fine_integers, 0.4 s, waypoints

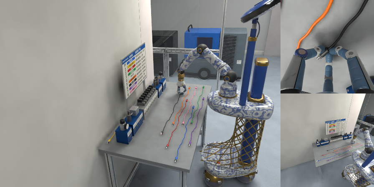R 515 -166 834, -1 1 -100, 100 7 -1, 8, tips 0 -15 146, 9 9 144, -4 8 141. Base. Camera 53 1930 1928, 36 -82 -45, -93 -37 -7
51481,-16602,83373,-21326,-22930,35,847,0,-1528,14570,854,911,14358,-368,815,14124,0,0,0

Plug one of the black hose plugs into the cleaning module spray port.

51543,-16609,83753,-21125,-23119,28,580,0,664,13376,-1245,-696,12757,1026,-592,12924,9,7,-1
